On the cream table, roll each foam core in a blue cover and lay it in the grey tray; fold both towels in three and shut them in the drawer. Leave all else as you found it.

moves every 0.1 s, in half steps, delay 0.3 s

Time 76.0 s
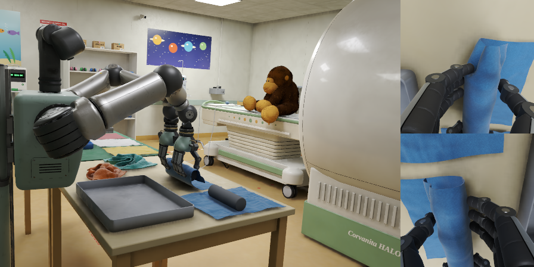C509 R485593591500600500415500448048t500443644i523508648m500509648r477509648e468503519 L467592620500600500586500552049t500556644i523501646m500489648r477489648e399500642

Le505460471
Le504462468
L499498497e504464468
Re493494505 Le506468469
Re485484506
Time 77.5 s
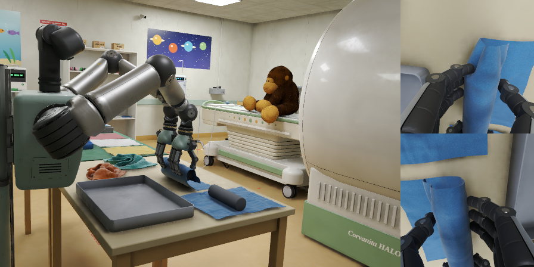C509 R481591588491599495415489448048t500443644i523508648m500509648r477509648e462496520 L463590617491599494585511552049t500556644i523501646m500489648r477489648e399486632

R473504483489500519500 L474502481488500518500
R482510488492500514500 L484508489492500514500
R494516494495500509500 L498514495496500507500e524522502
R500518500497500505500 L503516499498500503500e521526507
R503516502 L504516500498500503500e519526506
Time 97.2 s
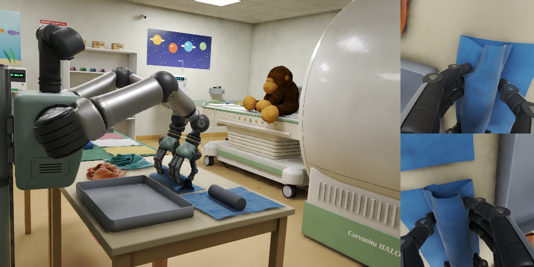C509 R480598584468594486420466451048t500443644i523502647m500509648r477509648e464508526 L461598616473594478580535549049t500556644i523498647m500489648r477489648e409502637

R510502506 L512502502
L506500501
L503498499
R498500499
hold
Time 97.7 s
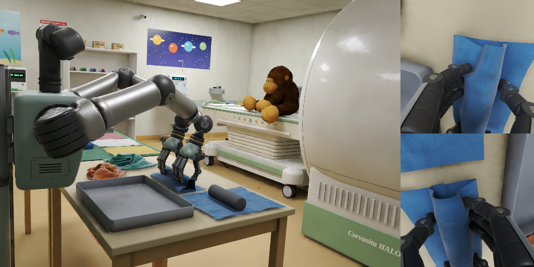C509 R484598586468594486420466451048t500444644i523502647m500509648r477509648e462511530 L464599618473594478580535549049t500556644i523498647m500489648r477489648e412503635

hold
R500502500501500498500i500498499 L502502497504500497500i500503499m500505498r500506498
R502504501503500495500t500512500i500507500m500503499r500503499 L505504498506500494500t500488501i500494501m500497499r500498499
R503504502504498493500t500515501i500521501m500518500r500518500 L507502499506500494500t500486501i500483501m500485500r500485500
R503504502505498491500t500515501i500533500m500523499r500524499 L507504499506500494500t500485501i500472500m500476499r500481499
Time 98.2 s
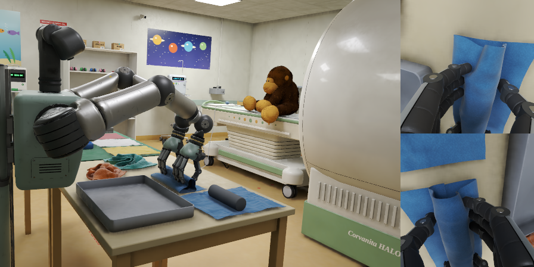C509 R484598587468594487420466451048t500444644i523501647m500509648r477509648e462511530 L465599618473594478580534549049t500556644i523498647m500489648r477489648e412503634

R505504503503500490500t500513500i500527499m500520498r500520499 L506504501506500494500t500488500i500475498m500479498r500478498
R506500501502500492500t500509500i500520498m500516499r500517499 L505502503507500492500i500479497m500485498r500480497
R504500500504500493500t500504500m500509499r500509499 L505500503507500492500i500486499m500493499r500490499
R504500500505500491500t500501500 L504500500506500494500t500499500i500492500r500497500
R507502499503500490500i500502500 L504500500506502494500i500497501
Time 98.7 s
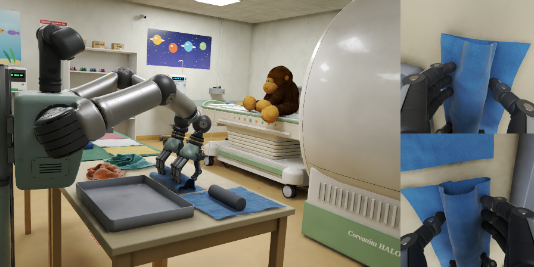C509 R486600588475596489418473450055t500459645i523531647m500531647r477532647e463510529 L467600619478596482582528550058t500541645i523472647m500466647r477468647e411503635

R504502500502500492500 L506500501506502494500
R503500502504500493500 L505500503506500494500
R505500503504500493500 L505500503506500494500
R506500501502500492500 L505500503506500494500
R504500500502500492500 L505500503506500494500
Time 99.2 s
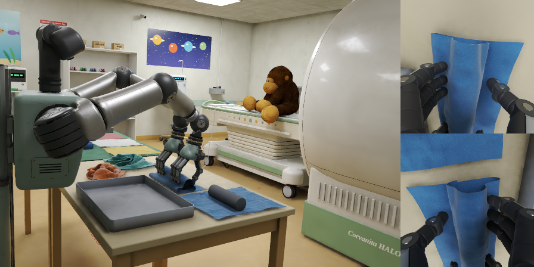C509 R487600589482598491416480449060t500461645i523538646m500538647r477538647e464509527 L469600620484598488584520551061t500540645i523462647m500462646r477461647e409502636

R504498500504500493500 L506498501506500494500
R506498501504500493500 L506498501506500494500
R506500501502500492500 L504498500506500494500
R506500501502500492500 L506500501506500494500
R503498502 L505498503
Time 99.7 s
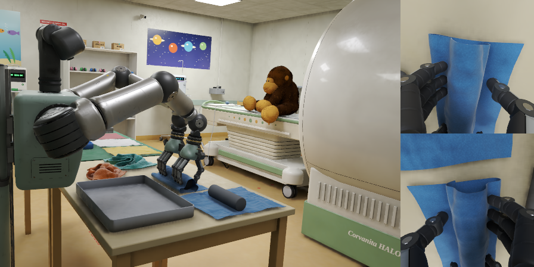C509 R489600590488599494415487449060t500461645i523538646m500538647r477538647e465508526 L471600621489599493585513552061t500540645i523462647m500462646r477461647e408502637

R504498500 L503498502
R503500499 L503498499
R501500498 L501500498
hold
hold
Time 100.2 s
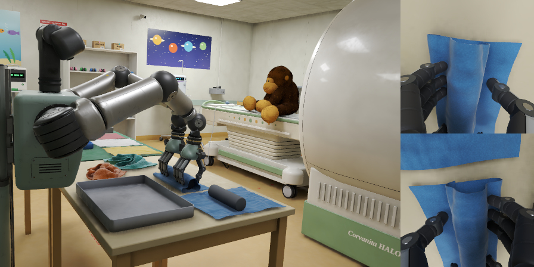C509 R491601592493600495415491448060t500461645i523538646m500538647r477538646e464508526 L472601622493600495585509552061t500540645i523462647m500462646r477461647e408502637

hold
R497492494507500492500 L497490496507500492500
R495482493512500482500 L494482494512500482500e469502524
R495474493514500478500 L494476494513500477500
R495476497513500477500 L495476497513500477500
R500480500512500479500 L501480498513500480500
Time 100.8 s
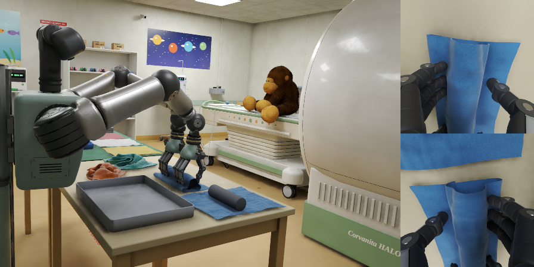C509 R491600591497600498415496448060t500461645i523538646m500538647r477538646e466507524 L472600623497600498585504552061t500540645i523462647m500462646r477461647e407501638

R503484499511500484500 L503484499511500484500
R503486499511500484500 L503488499511500484500
R504486500512500482500 L503486499511500481500
R503484502512500482500 L504486500511500481500
R506484501513500480500 L505486503513500480500
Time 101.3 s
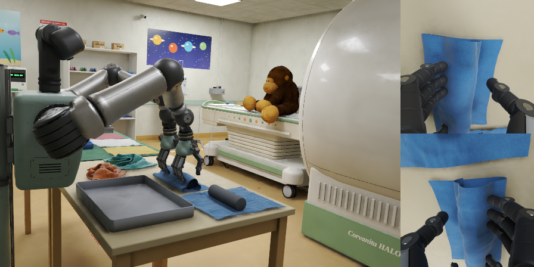C509 R491595592516598510416519449060t500461645i523538646m500538647r477538646e469499515 L473595623516598510584482551061t500540645i523462647m500462646r477462647e397500643

R508486502512500479500e495484493 L507486504513500480500
R508486502512500479500e491484495 L508486502513500480500
R507486504514500478500 L510486503514500478500e492510510
R507488504514500478500 L510488503514500478500e494522515
R510488503513500480500 L507488504513500480500r500501500
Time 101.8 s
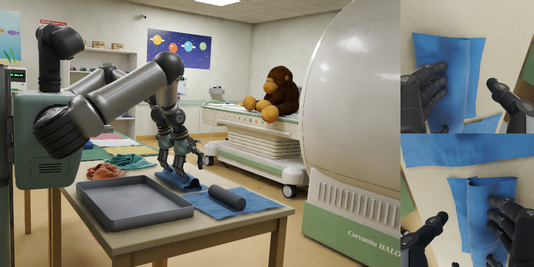C509 R494591593534592520422539452060t500461645i523538646m500538647r477538646e469494511 L475591624534592521578461548061t500540645i523462647m500462646r477462647e392499645

R510490503512500479500 L507490504513500480500
R510490503513500477500 L510490503513500477500
R507492504514500478500 L508492502513500477500
R505492503513500480500 L505492503513500480500
R504492500513500480500 L505494503513500480500r500499500
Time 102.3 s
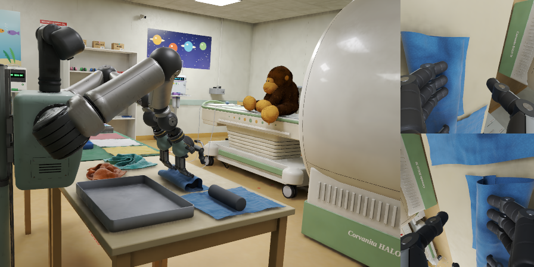C509 R497588595551580531432560458060t500461645i523538646m500538647r477538646e467491510 L478588626551580531568440542061t500540645i523462647m500462646r477463647e390502647

R504494500513500480500 L504494500513500480500
R504496500512500479500 L504494500513500480500
R503496499513500477500e496516520 L504494500514500478500e514520503
R504494500513500480500e510526515 L504496500513500480500e513532510
R509496505510500487500e517530507 L511496504509500484500
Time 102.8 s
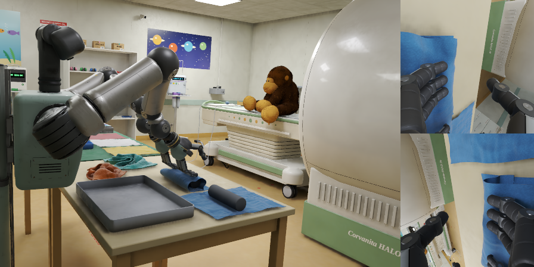C509 R499586596565564540445577467060t500461645i523538646m500538647r477538646e465491513 L480586627565564540555423534060t500540645i523462647m500462646r477462647e391503648

R517496510505500491500e517526503 L517496510505500491500
R520496509504500493500e518524501 L519496511506500494500
R519494511505500496500e516520500 L517494510505500496500
R517496510505500496500e511518501 L518494508503500495500
R518494508503500495500 L517496507503500495500
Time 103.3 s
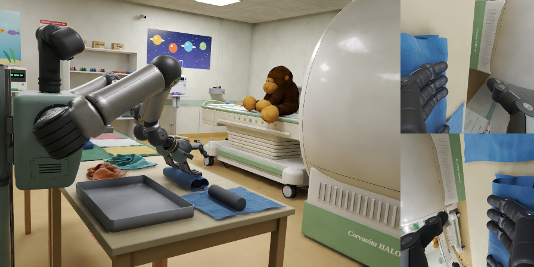C509 R502585598573551545457586473060t500461645i523538646m500538647r477538646e467496516 L483585629573551545544414527060t500540645i523462647m500462646r477462647e393509649

R510496503502500497500 L509496505
R503496499
R499498497 L499498497
hold
R501498498 L502498497
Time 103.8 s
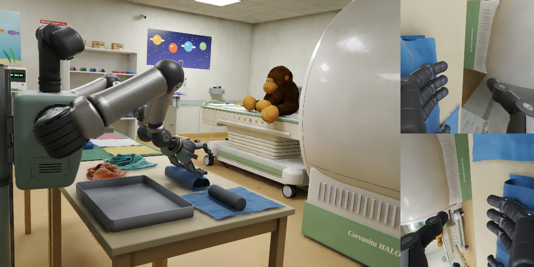C509 R506584601575547546460588476060t500461645i523538646m500538647r477538646e469499516 L488584632575547546541412525060t500540645i523462647m500462646r477462647e393510650

R506498501501500498500 L506498501502500497500r500499500
R510498506502500497500 L511498504
R514498508502500497500 L514498508502500497500m500501500
R514498508502500497500e512518500 L514498508503500495500e495520509
R514496508503500495500e516524495 L514498508503500495500e495528513
R515498506505500496500e515524497 L515498506505500496500e494524510
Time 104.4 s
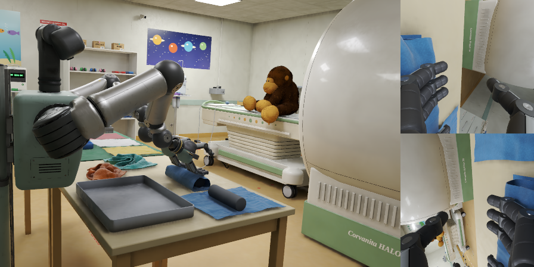C509 R508584602576546546461589476060t500461645i523538646m500538647r477538646e469500516 L489584633576546546539411524060t500540645i523462647m500462646r477462647e393511650

R515498506505500496500e509516500 L515498506e497516505
R514500508502500497500 L515498506502500497500m500499500e499506502
R516500509502500497500 L515500506502500497500e499506502
R517500510502500497500 L517500507502500497500e502506501
R517500510502500497500e506516501 L517502510502500497500r500499500e503504499
